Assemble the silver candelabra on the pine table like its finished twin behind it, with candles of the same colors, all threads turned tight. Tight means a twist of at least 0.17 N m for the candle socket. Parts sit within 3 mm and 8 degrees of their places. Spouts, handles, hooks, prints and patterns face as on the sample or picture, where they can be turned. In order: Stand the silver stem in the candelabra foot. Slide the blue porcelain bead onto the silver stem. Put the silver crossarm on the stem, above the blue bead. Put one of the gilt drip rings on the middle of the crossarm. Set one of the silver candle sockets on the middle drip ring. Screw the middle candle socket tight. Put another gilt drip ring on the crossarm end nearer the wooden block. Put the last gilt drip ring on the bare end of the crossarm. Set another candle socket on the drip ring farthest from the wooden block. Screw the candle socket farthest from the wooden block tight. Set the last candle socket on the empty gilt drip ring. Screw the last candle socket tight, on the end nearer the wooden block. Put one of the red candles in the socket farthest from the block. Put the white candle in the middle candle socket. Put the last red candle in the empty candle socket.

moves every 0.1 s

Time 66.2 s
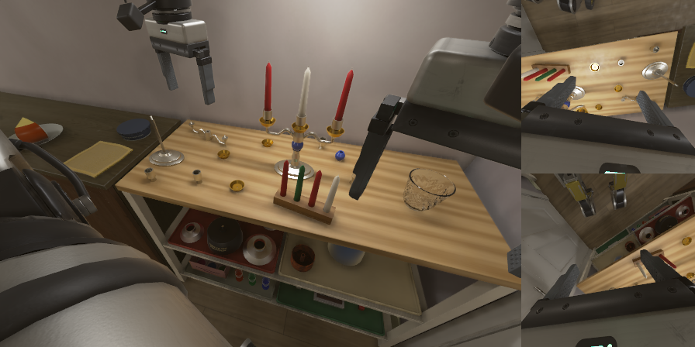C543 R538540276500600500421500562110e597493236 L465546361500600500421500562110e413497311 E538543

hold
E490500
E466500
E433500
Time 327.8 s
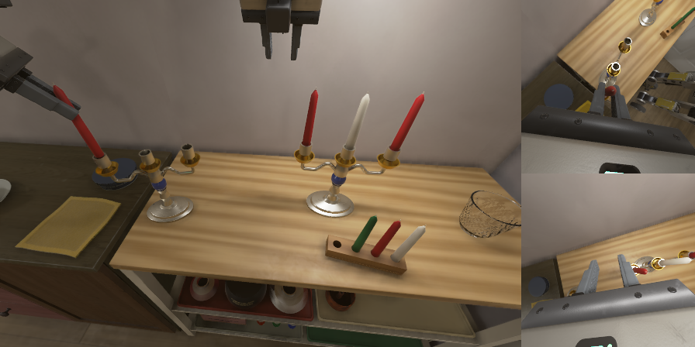C543 R512527361510583555598500483036e569489295 L418546340551583523541500409013e380523259 E495543

L499509500
hold
L500506501
hold
hold
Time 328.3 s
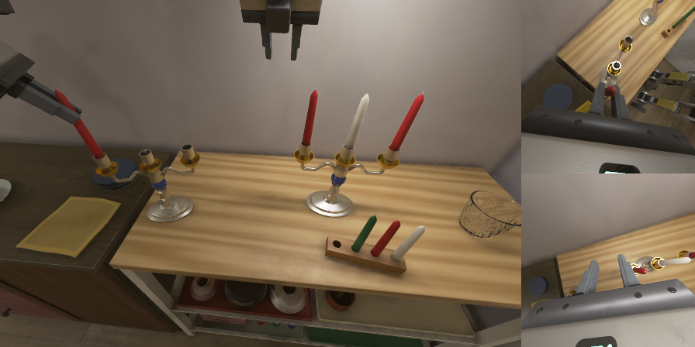C542 R512527361510583555598500483036e569489295 L418548340551583523541500409013e379524259 E495543

L501510501
L501516501
L500519501
L500519501
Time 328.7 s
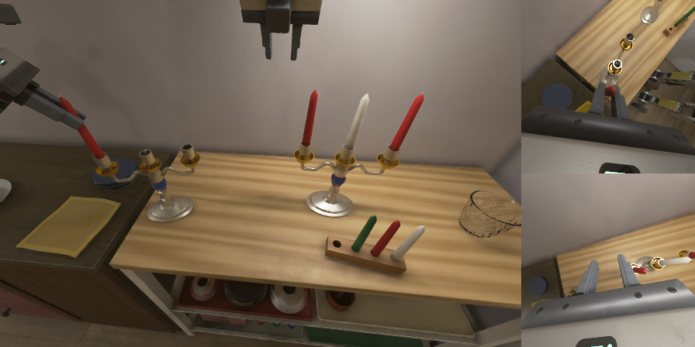C542 R512527361510583555598500483036e569489296 L418551340551583523541500409013e379525259 E495543

L501515501
hold
hold
L500510501
L500512501
L500513501
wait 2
L500509501
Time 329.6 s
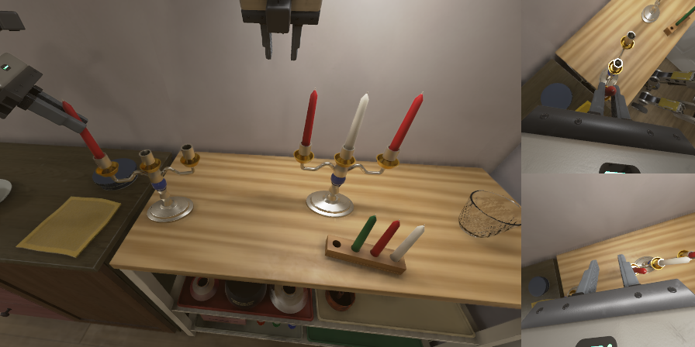C542 R512527361510583555598500483036e569489296 L418552340551583524541501409013e379526258 E495543

L500505501
L500503501
L501502501
hold
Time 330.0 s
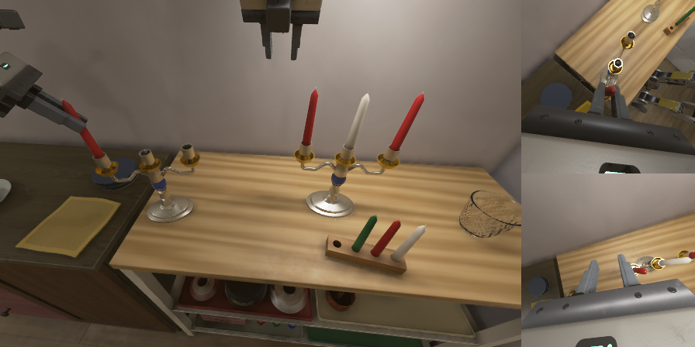C543 R512527361510583555598500483036e569489295 L418552340551583523541500409013e379526258 E495543

hold
L500500500
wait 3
L500500500500500500514
hold
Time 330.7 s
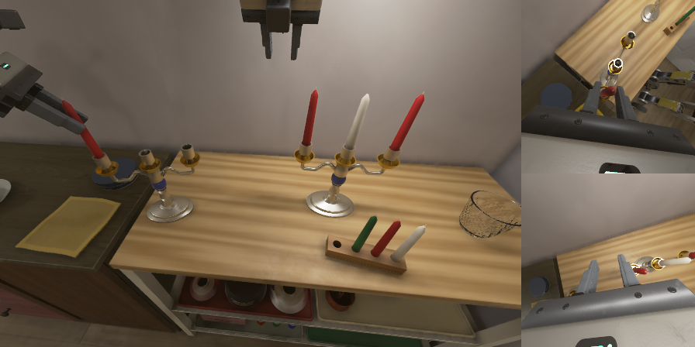C543 R512527361510583555598500483036e569489295 L418552340551583523541500409027e379526258 E495543

hold
hold
R503500498500498500492 L499498500
R510500492501495500500 L496492498
R518500486501490501500 L492483496
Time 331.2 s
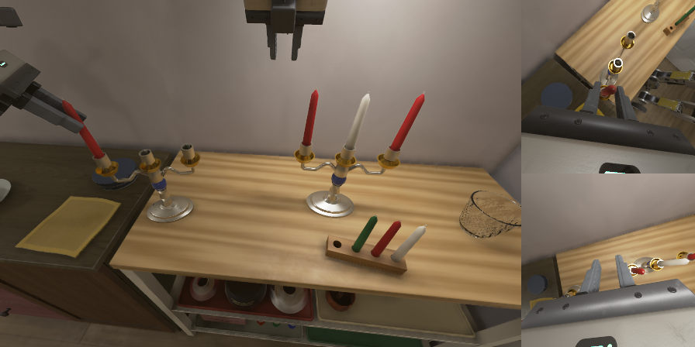C543 R514527359508583555599500486028e573489294 L417551339551583523541500409027e379525258 E495543

R526502480501486502500 L488474494
R531505476502483501500 L485477492500498500500
R531508475502482501500 L482492488500493500500
R529510475501482501500 L479510485500488500500
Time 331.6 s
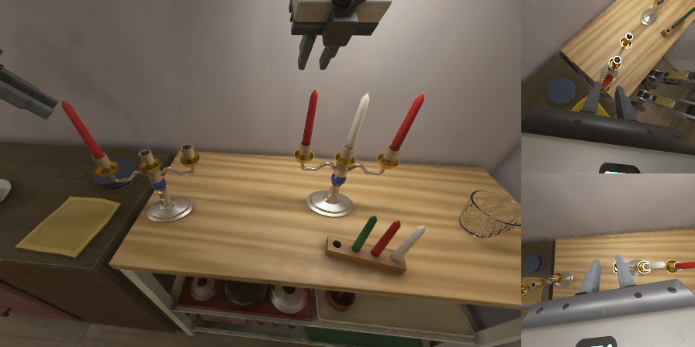C543 R526529350492581558599502511028e595493287 L411543336550583526545500411027e377524255 E495543

R528513476501483501500 L479526483500485500500
R528516477501483501500 L480536482500483500500
R528519477502482501500 L479538482500482500500
R527522477502482501500 L479538482500482500500
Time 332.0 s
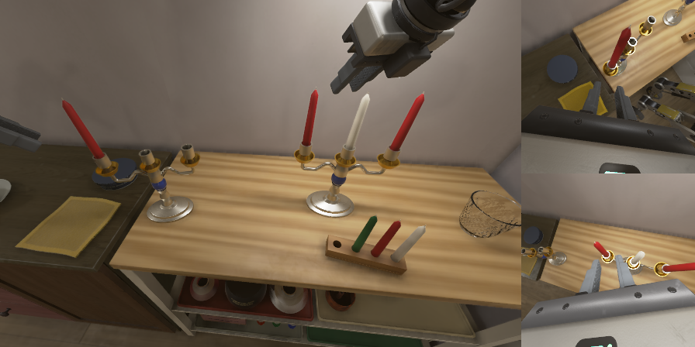C543 R539536339475579556593503537028e615506275 L401557328542583537566500425027e373529238 E495543

R526525478501482501500 L479538482500482500500
R525527479501482501500 L479538482499482500500
R525528479501483501500 L479539482499482500500
R525529478501483501500 L479538481500482500500
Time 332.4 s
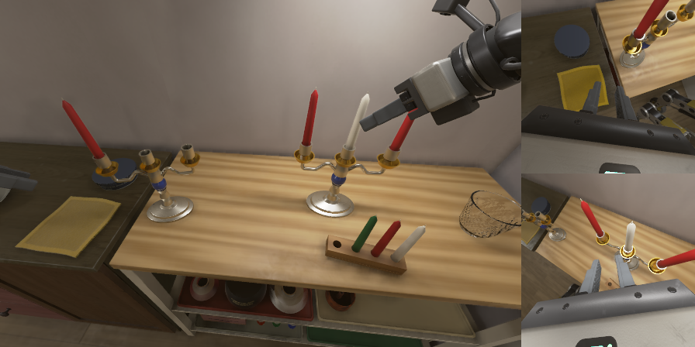C543 R550547329460577549580503560028e627522259 L392574320530583547584500446027e372531222 E495543

R525529478502482501500 L479538481500483500500
R525528478502482501500 L480535482500484500500e502501477
R526528478502482501500 L484528486500487500500e502501483
R526528478502482501500 L488520490500490500500e501500489
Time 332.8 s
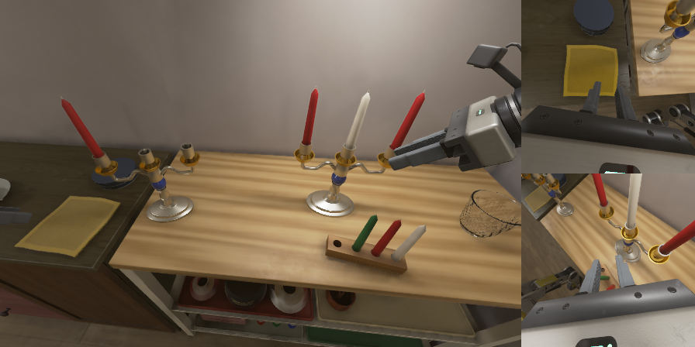C543 R560558321448575540563503577028e631533240 L384587313519583553594500466027e373531212 E495543

R526529478502481501500 L492513494500494500500e500499494
R526529477502481501500e498515473 L496507497500497500500e500499497
R526529477502482501500e497515478 Le499500499
R524526479502483501500e497511484
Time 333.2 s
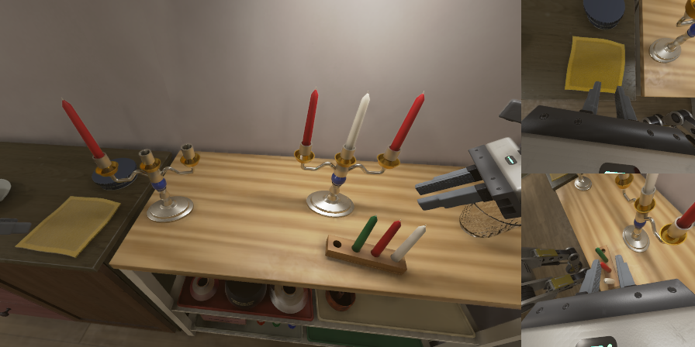C543 R573572309436573524537501593028e631540228 L381592311515583554596500473027e374531210 E495543

R519521483501486500500
R514515488501490500500
R509510492501494500500
R505505496500497500500
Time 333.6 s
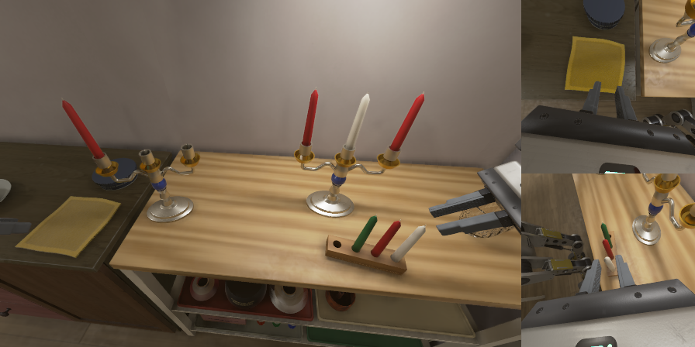C543 R579580303432572515521500598028e630542224 L381592311515583554596500473027e373531211 E495543

hold
hold
R500500500500500499500
hold
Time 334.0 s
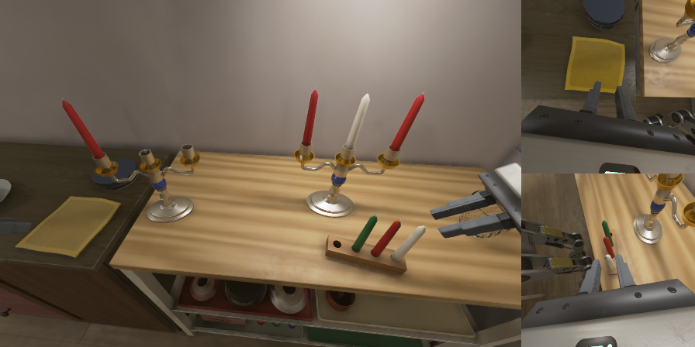C543 R580580303432572514520500598028e630542224 L381592311515583554596500473027e373531211 E495543

hold
R497508501
R494517501
R492523501
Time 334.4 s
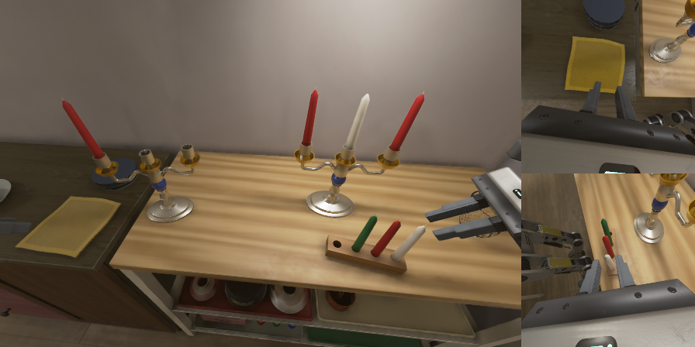C543 R578584303432572514520500598028e630542225 L381592311515583554596500473027e373531211 E495543

R491524501
R492521501
R494516501
R496512501
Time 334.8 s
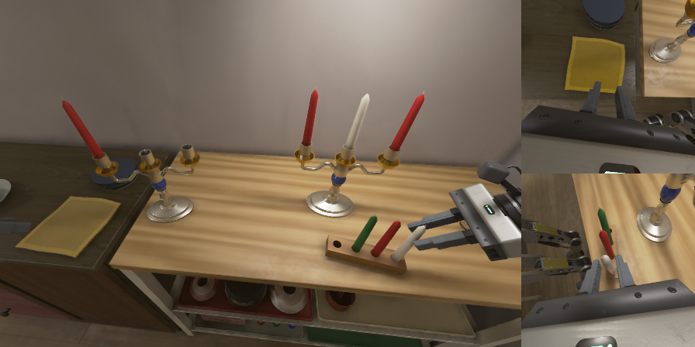C543 R575593304432572514520500598028e631540228 L381592311515583554596500473027e373531211 E495543

R497509501
R498504501
R499501500
hold
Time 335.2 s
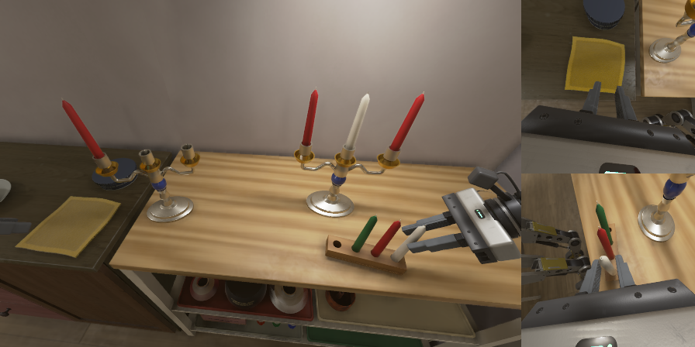C543 R574595304432572514520500598028e631539229 L381592311515583554596500473027e373531211 E495543

R500500500500500500473
hold
hold
hold
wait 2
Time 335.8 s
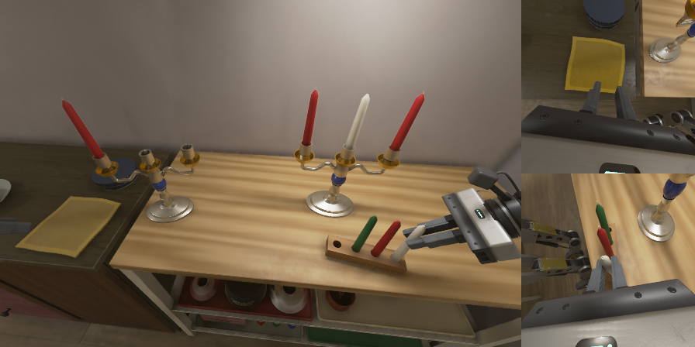C543 R574595304432572514520500598012e631539229 L381592311515583554596500473027e373531211 E495543

R500491500
R500480500
R500471504500499500500
R501467511500498500500
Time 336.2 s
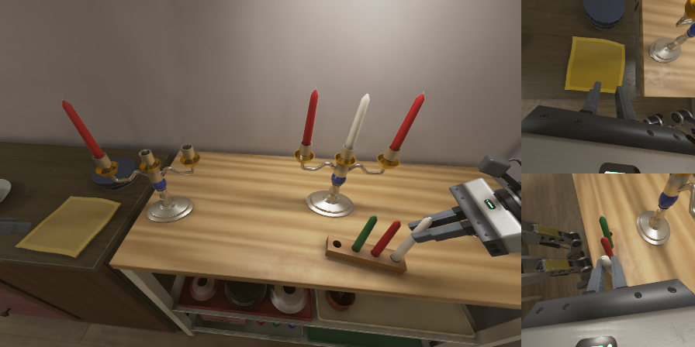C543 R574588305432572514520500598012e631539228 L381592311515583554596500473027e373531211 E495543

R502470526500493500500
R502474539500488500500
R502470543500488500500
R501463537500490500500
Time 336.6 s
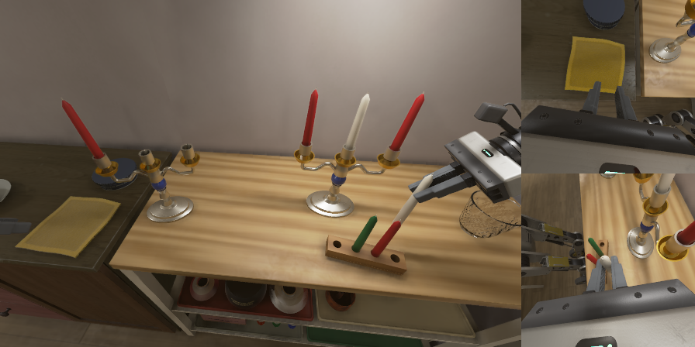C543 R575574319431572504506500600012e631531247 L381592311515583554596500473027e373531210 E495543

R499455527501493500500 L500500499
R495450518501496500500
R486450508500500500500
R476454501500503500500
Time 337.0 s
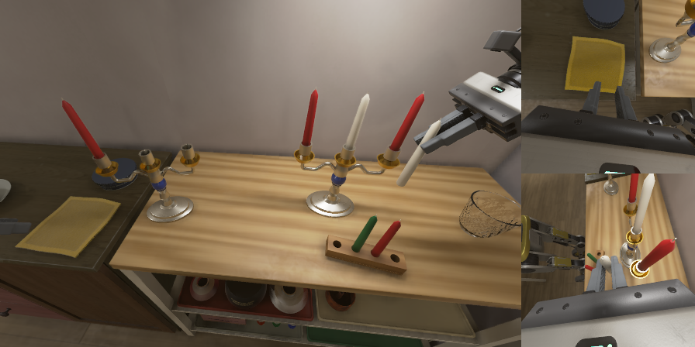C543 R574556328431572499499500600012e628524259 L381592311515583554596500473027e373531210 E495543

R464463497500505500500e496486506
R455473495500507501500e496486505
R449485495500507501500
R446495497500507500500
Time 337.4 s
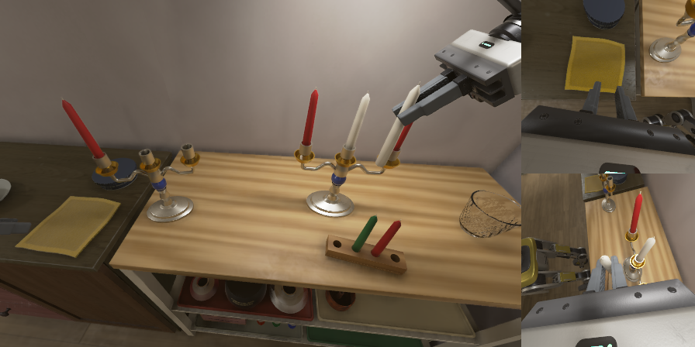C543 R554541326431572506508500600012e626518262 L381592311515583554596500473027e374531211 E495543

R445502499500506500500
R445505501500506501500
R446508503500506501500e482482524
R446510504500505501500e477479527
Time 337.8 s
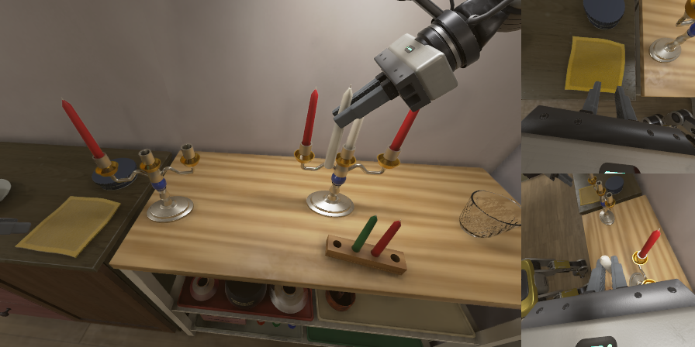C543 R532542326432572511516500599012e619512271 L381592311515583554596500473027e373531210 E495543

R446510506501505500500
R446509507501505500500
R445507508500504501500
R445505510500504501500e456478528
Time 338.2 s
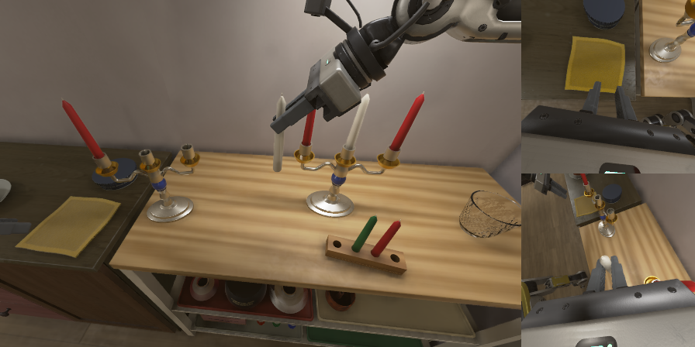C543 R509546329433572516523500597012e605503285 L381592311515583554596500473027e374531210 E495543

R446501511500505500500
R446497510501505500500
R446493510501505500500
R446490510500505501500
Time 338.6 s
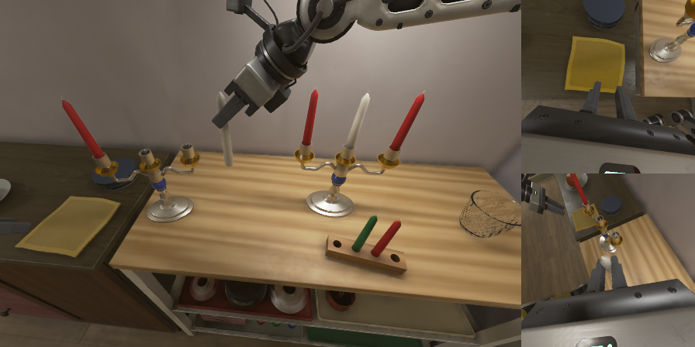C543 R485546333434572520529500596012e583493294 L381592311515583554596500473027e374531210 E495543

R446491508500506501500
R447495506501506500500
R456499505501505500500
R467502504
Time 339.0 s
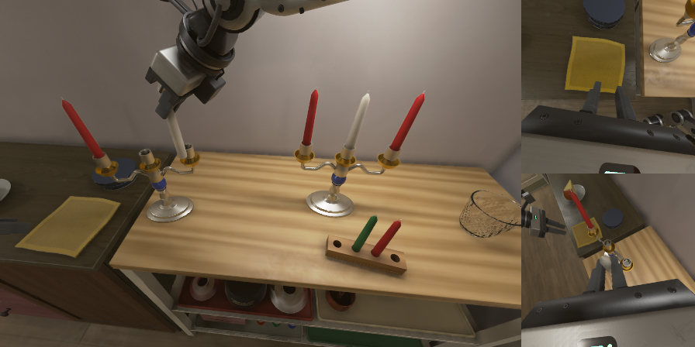C543 R460543336436573526538500593012e561489296 L382592311515583554596500473027e374531210 E495543

R479502503501502501500
R488501501
R496500501500501500500
hold
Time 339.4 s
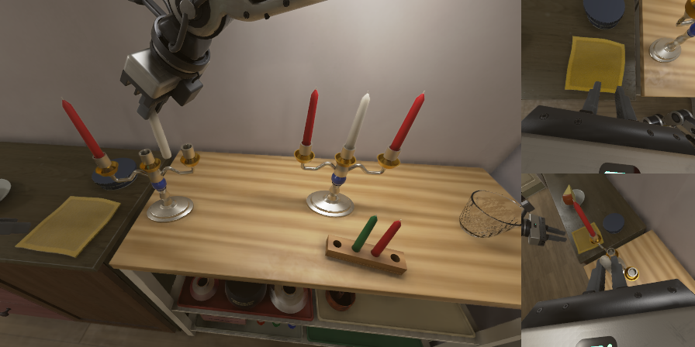C543 R453543336436572528540500592012e554489297 L382592311515583554596500473027e374531210 E495543

R500501500
hold
hold
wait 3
R493500503
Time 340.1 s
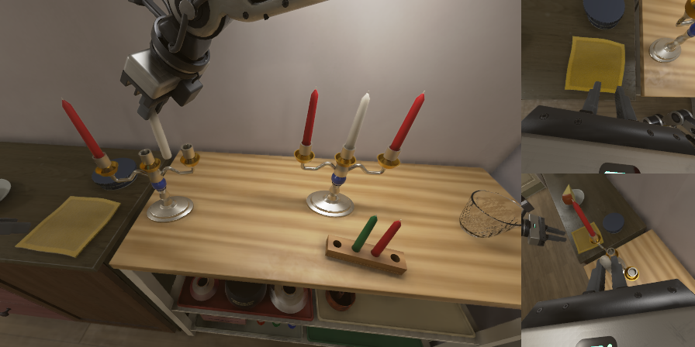C543 R453544336436572528540500592012e554489297 L381592311515583554596500473027e374531210 E495543

R486500507
R480500509
R478500510
R477501511
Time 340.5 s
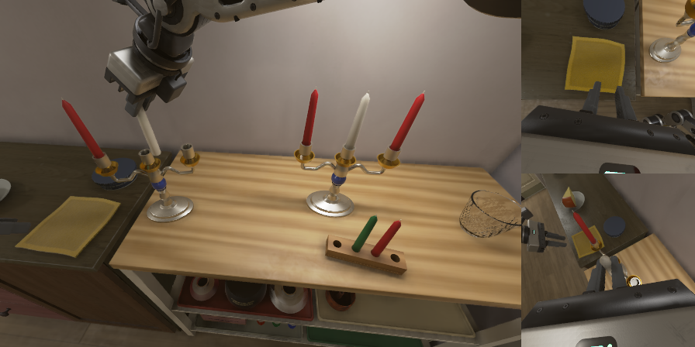C543 R446544339437572528540500592012e546493298 L381592311515583554596500473027e374531210 E495543

R477501511
R482500508
R489500505
R495502502
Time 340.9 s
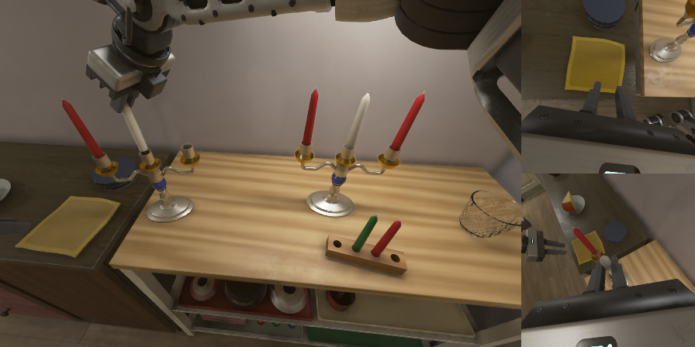C543 R438544344437572528540500592012e538498299 L382592311515583554596500473027e374531210 E495543

R499505501
R500507500
R500509500e499500500
R500509500e499500500
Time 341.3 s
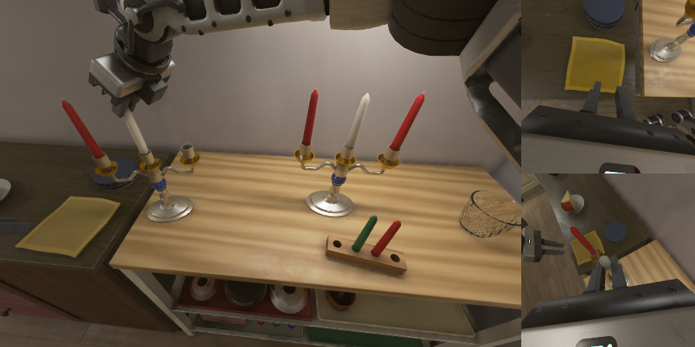C543 R437547344436572528540500592012e538499299 L381592311515583554596500473027e374531210 E495543

R500508500e499501500
R500508500
hold
hold
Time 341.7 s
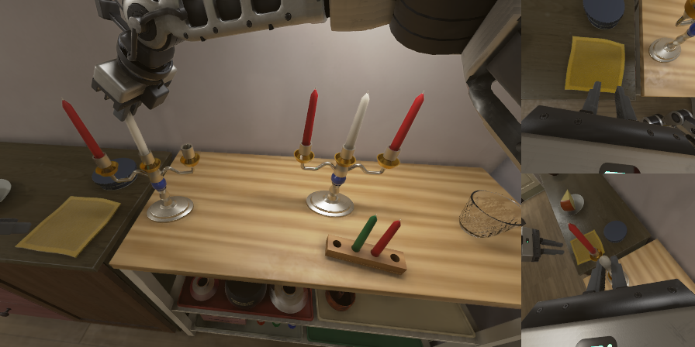C542 R437548344436572528540500592012e538499300 L381592311515583554596500473027e373531211 E495543

R500510501
R500516501
R499519501
R499519501
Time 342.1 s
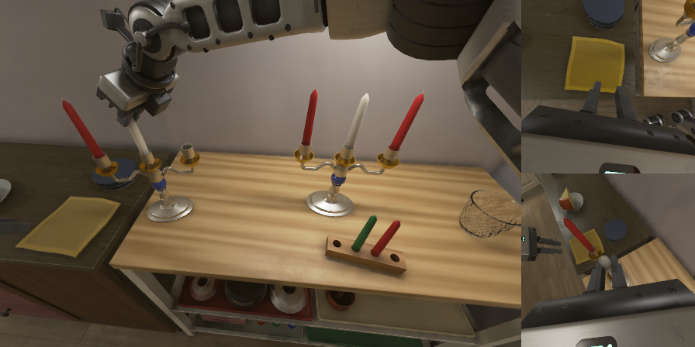C542 R437552344436572528540500592012e537500300 L381592311515583554596500473027e373531211 E495543

hold
R499509501
hold
hold
R499511501
R499513501
hold
R499514501
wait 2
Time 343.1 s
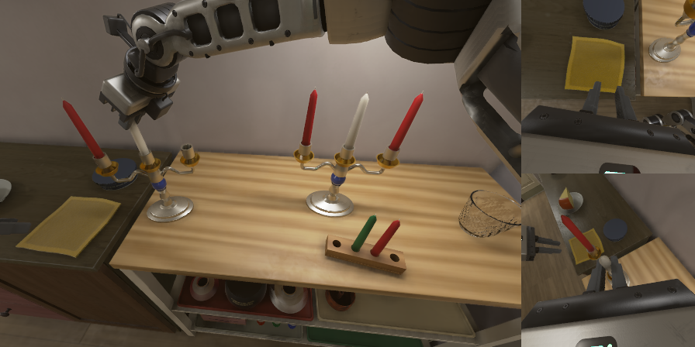C542 R437553344436571528540500592012e537500301 L381592311515583554596500473027e373531211 E495543

R499509501
R499505501
R499503501
R499502501
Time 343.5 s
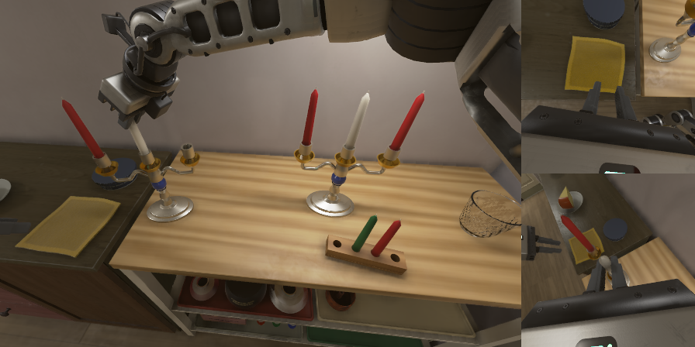C543 R437553344436572528540500592012e537500300 L381592311515583554596500473027e373531211 E495543

hold
hold
R500502501500500500514
hold
hold
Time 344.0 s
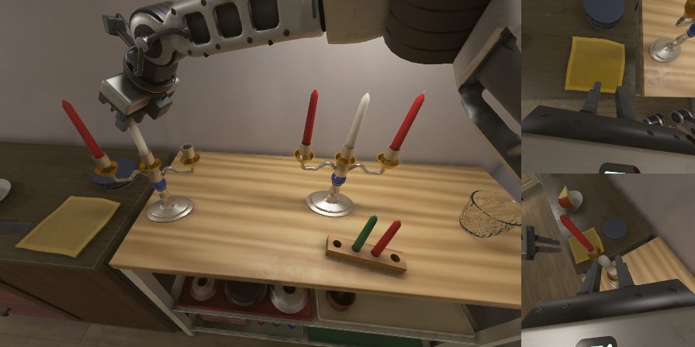C543 R437553344436572527540500592026e537501300 L381592311515583554596500473027e374531210 E495543

hold
R502495498
R507488497
R513481495
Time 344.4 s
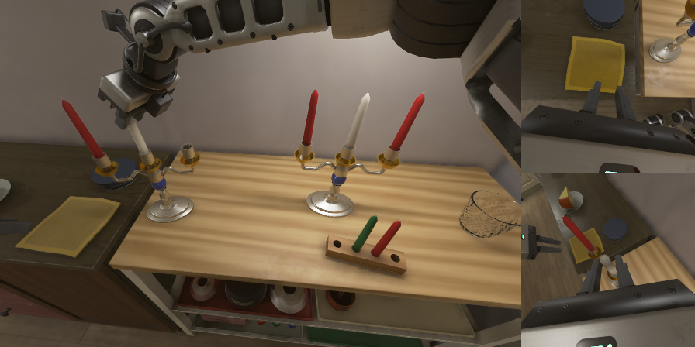C543 R438551343436572528540500592026e539499300 L382592311515583554596500473027e374531210 E495543

R518475492
R525475490
R535480488500499500500
R545488487500498500500
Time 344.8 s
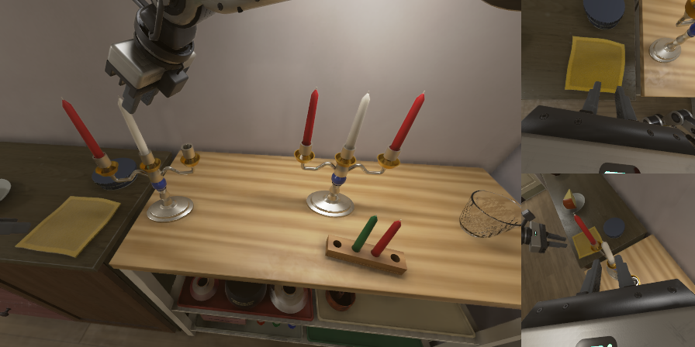C543 R450541339436572528540500592026e551490297 L382592311515583554596500473027e374531210 E495543

R551495486500497500500
R553500486
R553501486500498499500e552497487
R553502486500497499500e552502485
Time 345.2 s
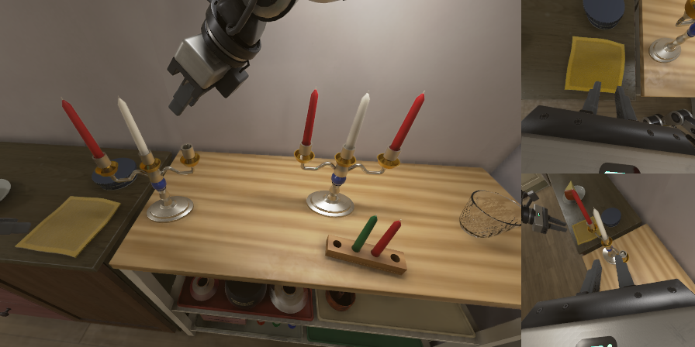C543 R472539333435572526537499593026e574487293 L381592311515583554596500473027e374531210 E495543

R554503486499497500500e553508484
R554506486499497500500e553514482
R554509486500497499500
R553511486500497499500
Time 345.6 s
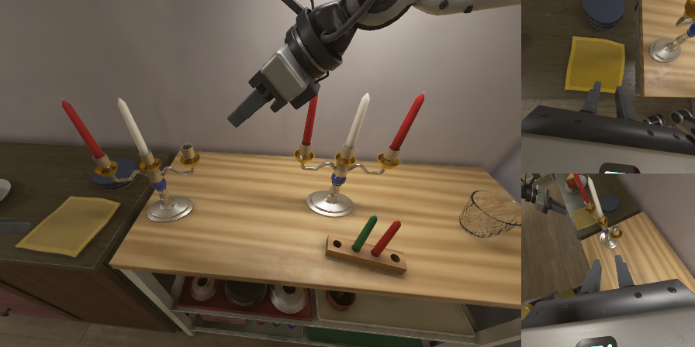C543 R496541326434571523533500594026e598493284 L381592311515583554596500473027e373531210 E495543

R552514486
R551518486499498499500
R551520487500497499500
R550523487500497500500
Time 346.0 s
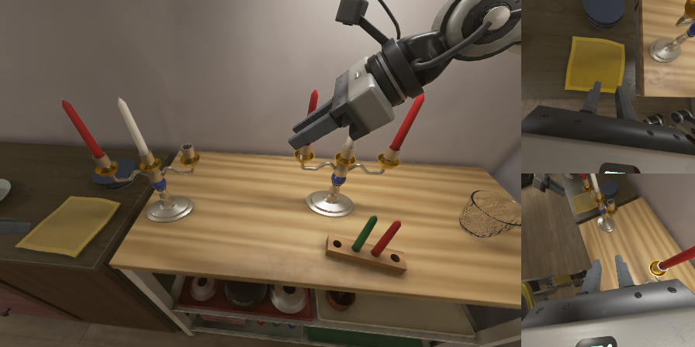C543 R516547321434572521530500595026e617506272 L381592311515583554596500473027e374531210 E495543

R548526487499497500500
R547529488499497499500
R546530488
R545530488500498499500
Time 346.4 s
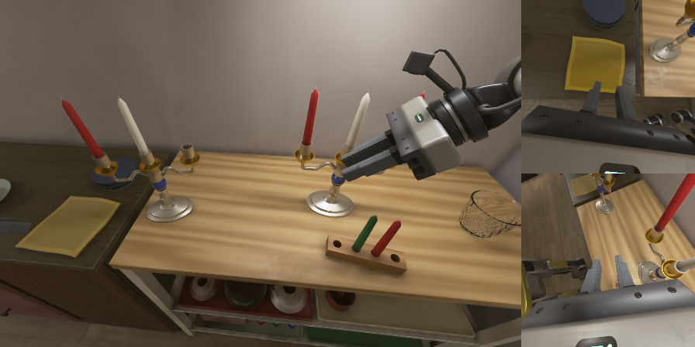C543 R539560314433572518526500597026e629524255 L381592311515583554596500473027e374531210 E495543

R545530488500497499500
R546530488
R546529488499498500500
R540526489500497500500
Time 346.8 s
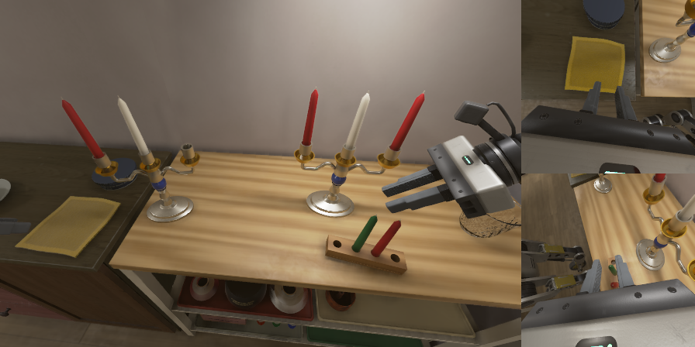C543 R559573309432572516523500597026e631537237 L381592311515583554596500473027e373531210 E495543

R532521491
R522515494500499499500
R513509497
R506504499
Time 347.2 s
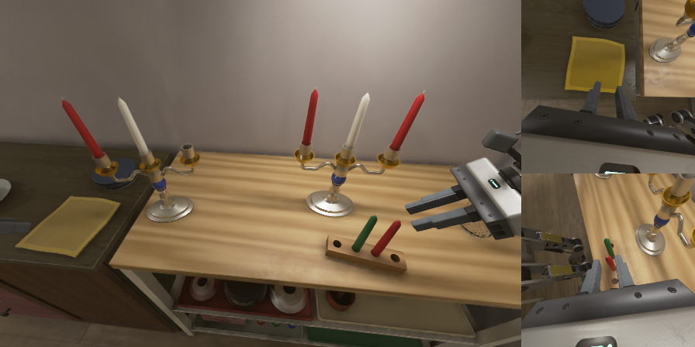C543 R570580306432572515520500598026e631541229 L381592311515583554596500473027e373531210 E495543

R502501500
hold
hold
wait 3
R497509501
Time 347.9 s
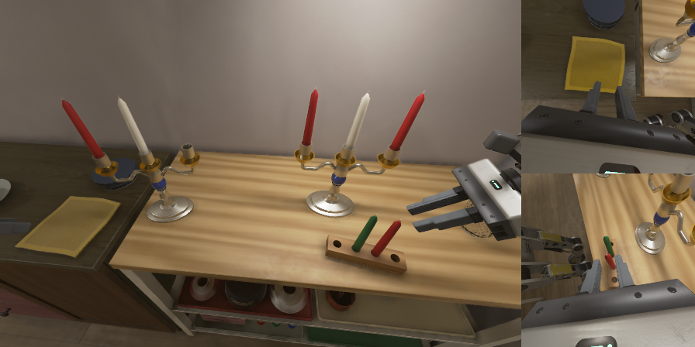C543 R570580306432572515521500598026e631541229 L381592311515583554596500473027e374531210 E495543

R493517501
R491522501
R490523502
R492521502e501489513
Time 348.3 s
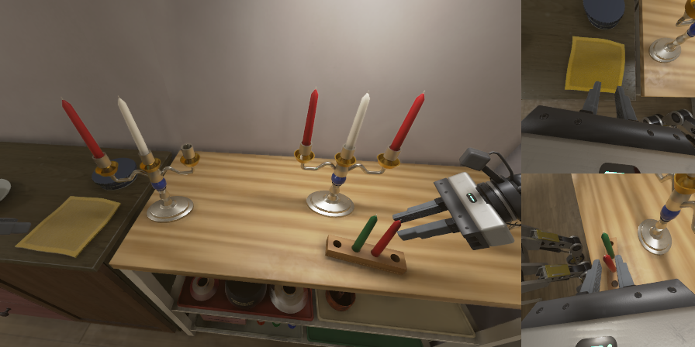C543 R567589306432572514520500598026e631539232 L381592311515583554596500473027e374531210 E495543

R494517501499500500500e501489512
R495512501e501493509
R496508501
hold
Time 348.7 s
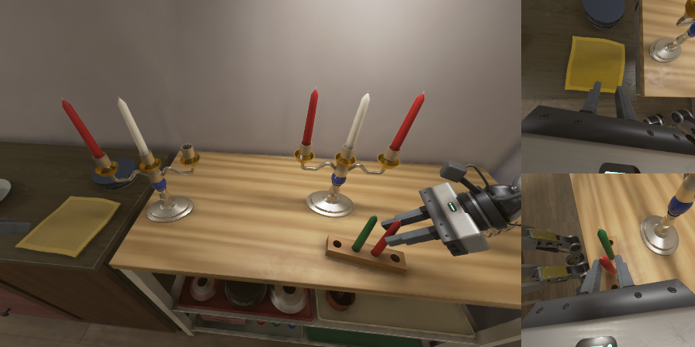C543 R564595307432572514520501598026e632536236 L381592311515583554596500473027e374531210 E495543

R500501500
hold
R500500500500500500474
hold
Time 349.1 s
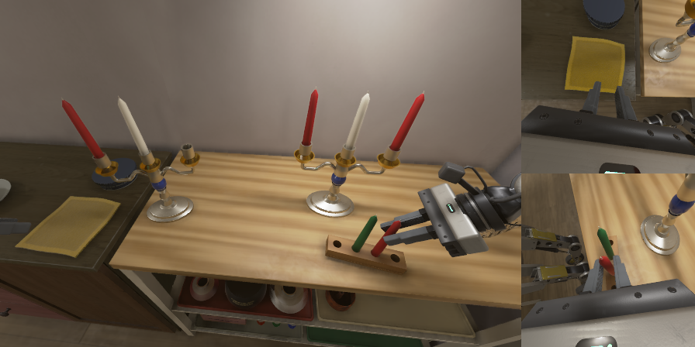C543 R564595307432572514520500598013e632536237 L381592311515583554596500473027e374531210 E495543

hold
hold
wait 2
R500491500
R500481500
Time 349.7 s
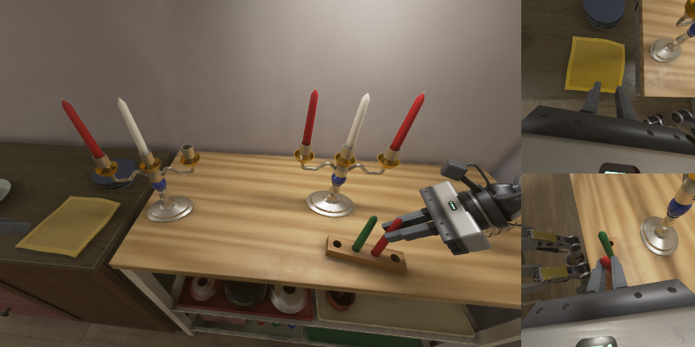C543 R564594307432572514520501598013e631536236 L381592311515583554596500473027e373531210 E495543

R500472500
R500465500
R500457500
R500450500500501500500
